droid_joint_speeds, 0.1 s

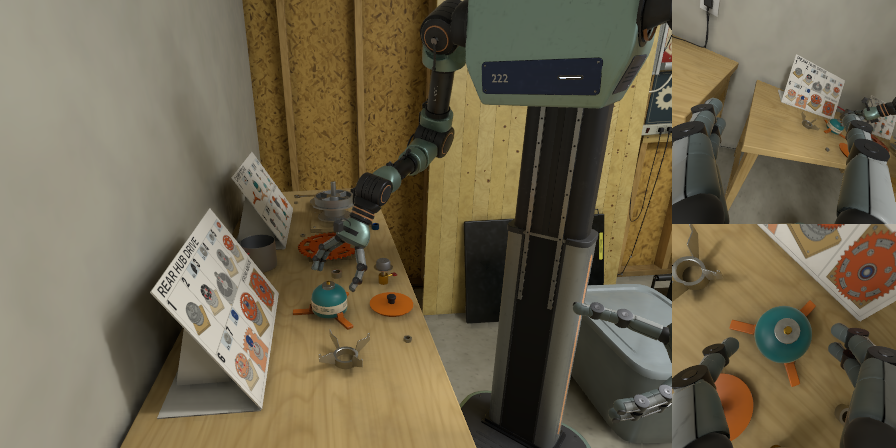R joints -27 17 110 3 -51 97, 386 -337 101, 53 -12 -84, 3 -99 16, 101, tips 0 -59 146, 12 59 147, -12 58 146. L joints -8 28 73 127 -64 -1, 473 255 212, 58 -81 -7, -74 -56 38, 126, tips 0 75 145, 12 -74 147, -12 -74 147. Torso joints 930. Base. Camera 1047 333 598, -66 -66 -36, -69 72 -5

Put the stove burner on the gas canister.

[-0.20, 0.14, 0.42, 0.31, -0.44, -1.59, 0.32, 0.000, 0.027, 0.002, 0.000, -0.048, -0.001, 0.000, -0.060, -0.001, 0.00, 0.00, 0.00, 0.00, 0.00, 0.00, 0.00, 0.000, 0.000, 0.000, 0.000, 0.000, 0.000, 0.000, 0.000, 0.000, 0.000, 0.000, 0.000, 0.00]
